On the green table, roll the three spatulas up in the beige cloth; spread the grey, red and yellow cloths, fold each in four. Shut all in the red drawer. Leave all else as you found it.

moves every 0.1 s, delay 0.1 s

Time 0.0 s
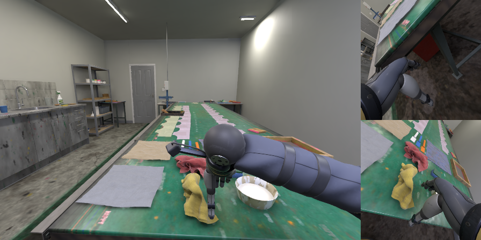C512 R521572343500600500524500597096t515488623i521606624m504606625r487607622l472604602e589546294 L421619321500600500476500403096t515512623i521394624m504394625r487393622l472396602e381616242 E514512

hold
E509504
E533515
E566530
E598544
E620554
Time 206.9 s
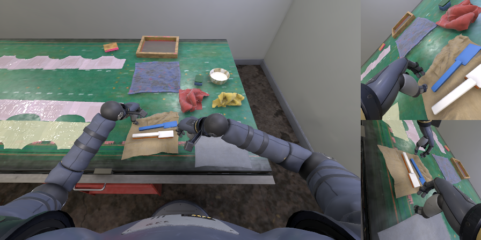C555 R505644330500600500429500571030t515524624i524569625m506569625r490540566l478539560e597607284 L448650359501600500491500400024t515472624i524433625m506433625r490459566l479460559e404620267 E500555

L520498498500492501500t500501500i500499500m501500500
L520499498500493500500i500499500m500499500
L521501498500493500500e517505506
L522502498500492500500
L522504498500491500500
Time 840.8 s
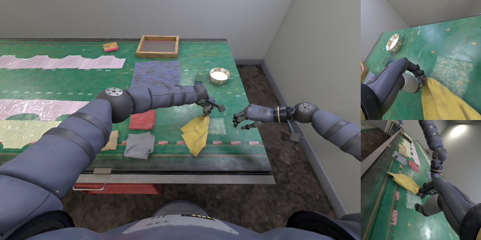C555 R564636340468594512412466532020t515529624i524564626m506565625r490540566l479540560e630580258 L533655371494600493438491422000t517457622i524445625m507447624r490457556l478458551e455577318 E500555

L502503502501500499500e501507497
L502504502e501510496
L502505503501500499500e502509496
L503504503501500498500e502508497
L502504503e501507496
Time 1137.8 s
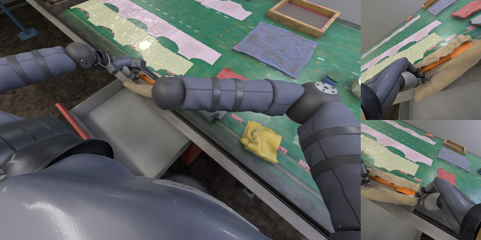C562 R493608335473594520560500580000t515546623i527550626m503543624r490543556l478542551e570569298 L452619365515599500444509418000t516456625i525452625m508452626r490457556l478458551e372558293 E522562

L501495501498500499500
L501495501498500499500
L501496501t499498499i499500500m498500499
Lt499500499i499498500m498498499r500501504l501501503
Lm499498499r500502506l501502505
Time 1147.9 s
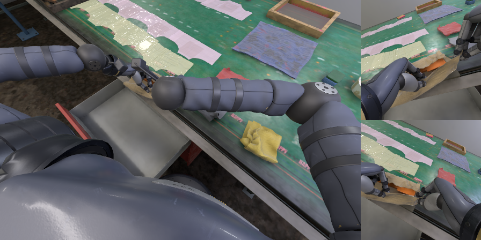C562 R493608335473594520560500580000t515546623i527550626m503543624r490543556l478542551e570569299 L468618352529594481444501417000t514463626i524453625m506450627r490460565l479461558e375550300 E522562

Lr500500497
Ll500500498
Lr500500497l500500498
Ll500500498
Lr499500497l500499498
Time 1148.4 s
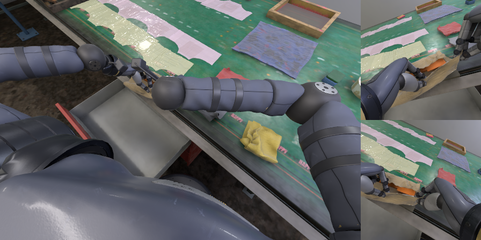C562 R493608335473594520560500580000t515546623i527550626m503543624r490543556l478542551e570569298 L468618352529594481444501417000t515462626i525453625m509450627r491460560l479461554e375550300 E522562

Lr499499498l500499498
L500499500
R501500500 L501497501r500499499l500499499
R501500501 L501496501r500499499
R501500501 L501495501l500499499
R501500501 L501494501500501500500r500499499
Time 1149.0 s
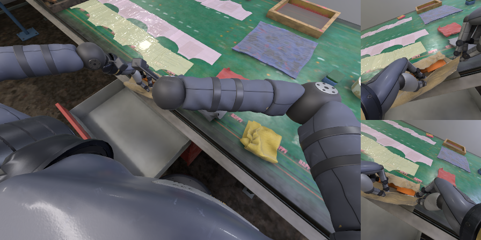C562 R493608335473594520560500580000t515546623i527550626m503543624r490543556l478542551e571569298 L468617352529594481444500417000t515463626i525453625m509450627r490459557l478459551e375550300 E522562

R501500501 L501494501r500499499
L501495501r500499499
R502501500 L501495501500500501500r500499499
R502501501 L501495501
L501495501
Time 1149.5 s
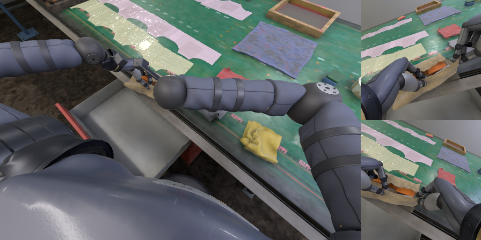C562 R493609336473594520560500580000t515546623i527550626m503543624r490543556l478542551e571570298 L468614353528594481443500418000t515463626i525453625m508450627r490457556l478458551e375549301 E522562

L501495501
R501500500 L500496500
L500498500
R500500500501500501500
hold
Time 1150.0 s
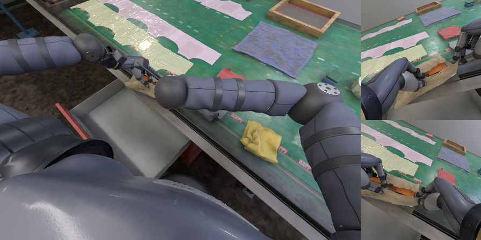C562 R494609336473594520560500580000t515546623i527550626m503543624r490543556l478542551e572570298 L468612353528594481443500418000t515463626i525453625m508450627r490457556l478458551e375549300 E522562

R500500500500500500500
hold
R501499500 L500498500
R501498501 L501497501
R501498501 L502495501
R502498501 L502495502
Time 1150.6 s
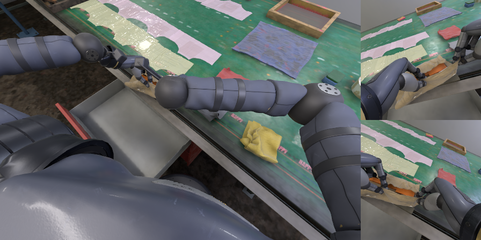C562 R494608336473594521560500580000t515546623i527550626m503543624r490543556l478542551e572570298 L469612354528594481443500418000t515462626i525453625m508450627r490457556l478458551e375549301 E522562

R502498502 L501495502
R502498502 L501495502499500500500
R502499503 L502495502
R502499503 L503496503
R502499503 L503496503
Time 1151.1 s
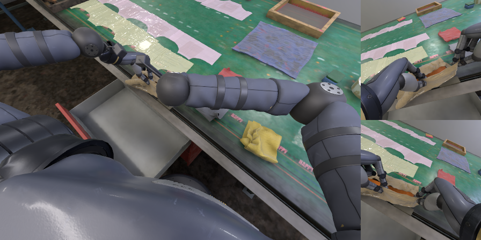C562 R495608337473594520560500580000t515546623i527550626m503543624r490543556l478542551e573569298 L469609355528594480443499418000t515462626i525453625m508450627r490457556l478458551e376547302 E522562

R502499503 L502497503
R502499503 L502497504
R503499504 L503497504
R503499504 L504497504e503496505
R503499504 L504498504
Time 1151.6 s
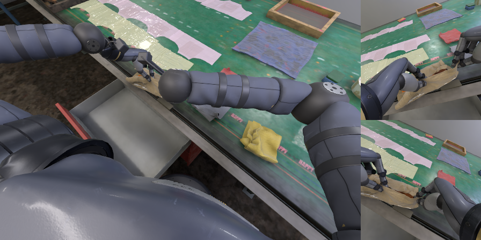C562 R496607340473594520560500580000t515546623i527550626m503543624r490543556l478542551e574569298 L471607357528594480443499418000t515462626i525453625m508450627r490457556l478458551e378543305 E522562

R502499503 L503499504
R501499502 L502498503
R501500501
hold
L500500500
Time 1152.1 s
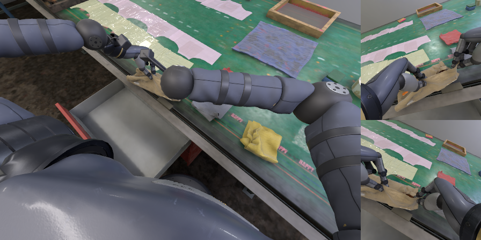C562 R497607341472594520560500580000t515546623i527550626m503543624r490543556l478542551e574568298 L472606359528594480443499418000t515463626i525453625m508450627r490457556l478458551e379541307 E522562

R500500500
hold
hold
R501500501 L501500501
R502500503499500500500 L502500503
R503500505 L503501505
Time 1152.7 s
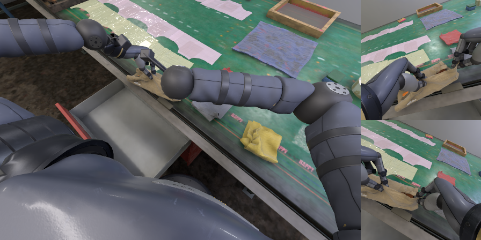C562 R497607341473594520559500580000t515546623i527550626m503543624r490543556l478542551e575568298 L472606359528594480443499418000t515462626i525453625m508450627r490457556l478458551e379541307 E522562

R504501506 L504501506
R504501506499500501500 L504501507
R504501505 L504501506499501500500
R503501505e502496500 L504502506
R503502506499500501500 L504502506499500501500
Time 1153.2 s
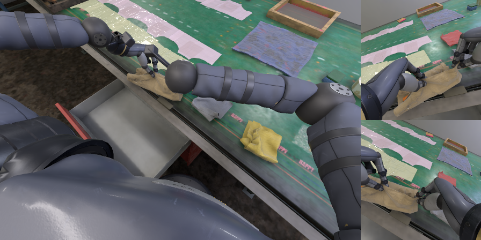C562 R499607344472594519559502580000t515546623i527550626m503543624r490543556l478542551e576569297 L474607362528594479442499418000t515463626i525453625m508450627r490457556l478458551e383537311 E522562

R504502506 L504502506
R504502505499499501500 L504502506
R504502506 L504502506499501501500
R504502506499500501500 L504502505
R504503506499500501500 L504503506499500501500
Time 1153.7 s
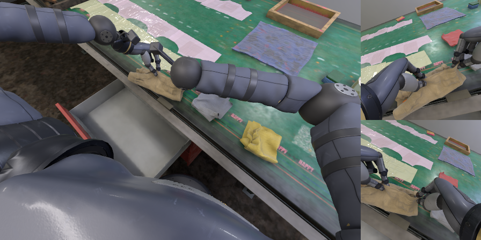C562 R501609347470594517559504581000t515546623i527550626m503543624r490543556l478542551e578568297 L476609365526594477442496419000t515462626i525453625m508450627r490457556l478458551e387534316 E522562

R504503506499499501500 L504503506499500501500
R504503506499499501500 L504503505499501501500
R504503505498499501500 L503503505499501501500
R503503504 L502502504
R502502503 L502501503499500500500
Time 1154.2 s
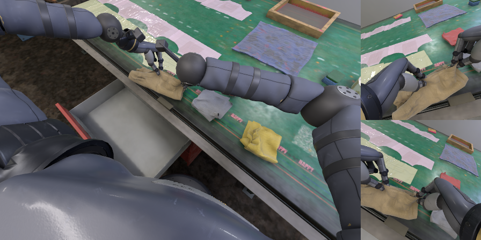C562 R503611351468594513557508581000t515546623i527550626m503543624r490543556l478542551e580569296 L478611369524594475441493420000t515462626i525453625m508450627r490457556l478458551e392532320 E522562

L501501502
R501500500
hold
hold
R501501502499500501500 L501500501499500501500
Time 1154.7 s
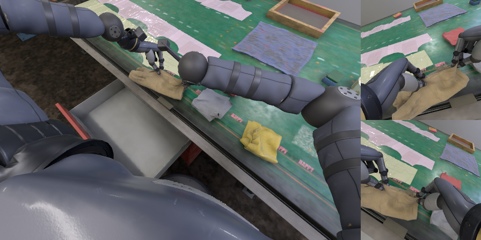C562 R503611351468594513557508581000t515546623i527550626m503543624r490543556l478542551e580569296 L479611369524594474441493420000t515462626i525453625m508450627r490457556l478458551e392532321 E522562

R502501503 L502501503499501501500
R503501505499499501500 L503502504499501501500
R503502506498499502500 L504502505498501502500
R504503506498499502500 L504502506498501502500e511494508
R504503506498499502500 L504502506498501501500e512493508
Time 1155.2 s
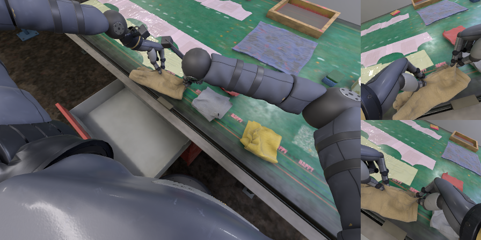C562 R505612354466593510556512582000t515546623i527550626m503543624r490543556l478542551e581570295 L480612371521593471440489421000t515462626i525453625m508450627r490457556l478458551e395531323 E522562

R503502506498499502500 L503502506498501502500
R503502505499499502500 L503503505498501502500
R503503505498499502500 L504503505498501501500e511496507
R504504505498499501500 L503503506498501502500
R504503506498499501500 L503503506498501502500
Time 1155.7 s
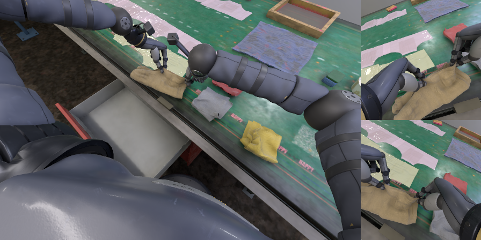C562 R506613357462592506554517582000t515546623i527550626m503543624r490543556l478542551e582571294 L482613374518593467439484423000t515462625i525453625m508450627r490457556l478458551e402529328 E522562

R503504506498499502500 L503504505497501502500e510500507
R502504505498499502500 L503505506e511499507
R503504504498499502500 L503505506498501501500
R503504503498499502500 L502504504498501502500
R502503503498499501500 L501502503498500501500
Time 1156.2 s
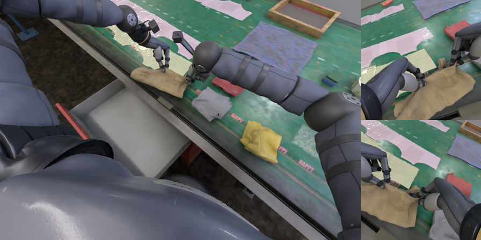C562 R508616359459591502552522583000t515546623i527550626m503543624r490543556l478542551e583572294 L483616377514591462438478425000t515462625i525453625m508450627r490457556l478458551e407529331 E522562

hold
L500500500
hold
hold
Rt503517493i494489496
Rt502509496i496494498m502500499r500499502l500499501
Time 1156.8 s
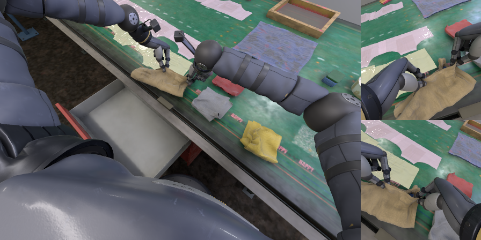C562 R508616360459591500551523583000t515546623i527550626m503543624r490543556l478542551e583572294 L483616378514591461438477425000t515462625i525453625m508450627r490457556l478458551e408530332 E522562

Rt501494500i498505500m502511501r500499504l500499503
Rt501483501i499510499m503520502r500499506l501497506
Rt500481502i498510499m500520503r500499504l501498507
Rt500481501i498509497m501514501
Rt500494500i499509500m501504500r500500502
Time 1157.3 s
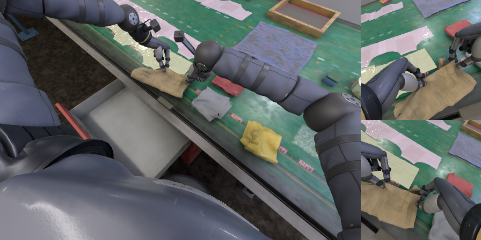C562 R508616360459591500551523583011t515534624i524557625m506561626r490541562l479539557e583572294 L483616378514591461438477425000t515462625i525453625m508450627r490457556l478458551e408530332 E522562

Ri500505501r500500502
Rt500502500r500500502l500500501
Rr500500502
hold
hold
Rr500499501
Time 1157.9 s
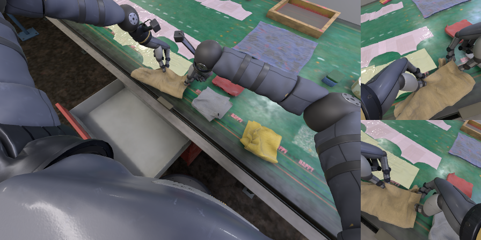C562 R508616360459591500551523583022t515528624i524565626m507565626r490540566l478539560e583572294 L483616378514591461438477425000t515462625i525453625m508450627r490457556l478458551e408530332 E522562

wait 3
R505495496501500499500
R510489492503500498500e513492497
R513486490505499497500
R515487490506497496500
R513489492506495495500
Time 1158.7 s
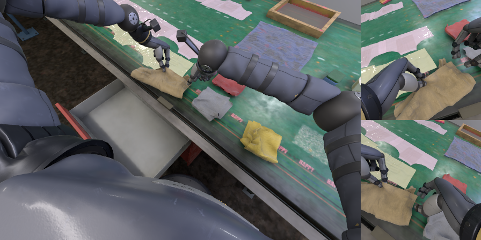C562 R512612357461592504551518584022t515528624i524565626m507565626r490540566l478539560e587570293 L483616378514591461438477425000t515462625i525453625m508450627r490457556l478458551e408529332 E522562

R511490495505493495500
R510491497505491495500
R510491498505490495500
R510492498505489495500
R510493499505489495500
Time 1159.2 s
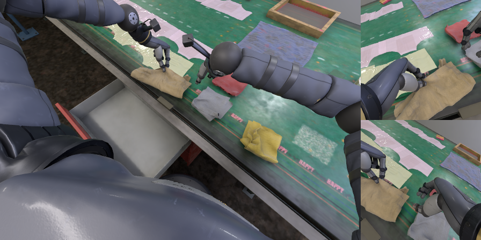C562 R518607354469595509540504592022t515528624i524565626m507565626r490540566l478539560e595566289 L483616378514591461438477425000t515462625i525453625m508450627r490457556l478458551e408529332 E522562

R509494500505488495500
R508495500505487495500e514491492
R508495500505487496500
R509496499505487496500
R509498499506487496500
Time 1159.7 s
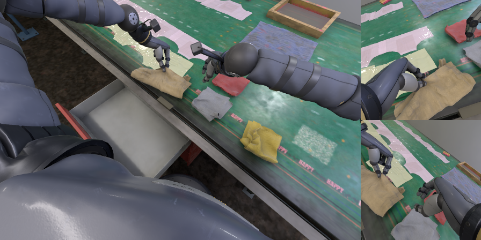C562 R524604355476596512517492598022t515528624i524565626m507565626r490540566l478539560e603562285 L483616378514591461438477425000t515462625i525453625m508450627r490457556l478458551e408530332 E522562

R510499499506488496500
R510499498507489497500
R510499497507489497500
R510501497507489498500
R510501497507489498500
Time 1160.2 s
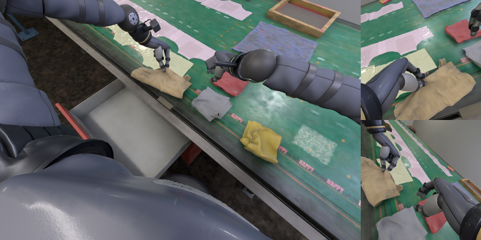C562 R530603354480596520491478597022t515528624i524565626m507565626r490540566l478539560e612562276 L483616378514591461438477425000t515462625i525453625m508450627r490457556l478458551e408530332 E522562

R510500497507489498500
R510500497508489498500e513498485
R510501497508489498500e513496485
R511501497508488499500
R511501497508488499500
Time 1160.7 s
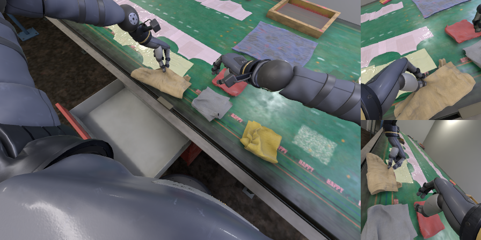C562 R535603353479593528472466590022t515528624i524565626m507565626r490540566l478539560e618561270 L483616378514591461438477425000t515462625i525453625m508450627r490457556l478458551e408530332 E522562

R510502497508489499500
R510502497508489500500
R510502497508488500500
R509502498507490500500
R506501499505493500500
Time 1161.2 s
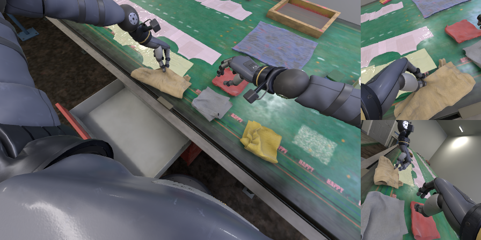C562 R540604351472589537452454575022t515528624i524565626m507565626r490540566l478539560e623559262 L483616378514591461438477425000t515462625i525453625m508450627r490457556l478458551e408530332 E522562

R503501499
hold
hold
hold
L500497499501500500500
L499493499e499492497
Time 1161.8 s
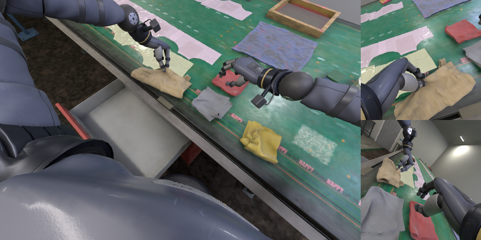C562 R542604351470587539448451569022t515528624i524565626m507565625r490540566l478539560e624557260 L483616378514591461438477425000t515462625i525453625m508450627r490457556l478458551e408529332 E522562

L498489499502500499500e498489495
L498487498503499498500e495489493
L496488497503499498500e491491491
L495488496503499498500
R500500500 L495489496503499498500
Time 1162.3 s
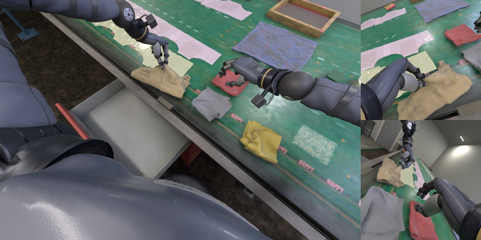C562 R542604351470587539448451569022t515528624i524565626m507565626r490540566l478539560e624557261 L482611377516592465438482423000t515462625i525453625m508450627r490457556l478458551e406525329 E522562

L495490495503499498500
L494490494503498498500
L493490494503498498500
L492491493502499498500
L492492492502499498500
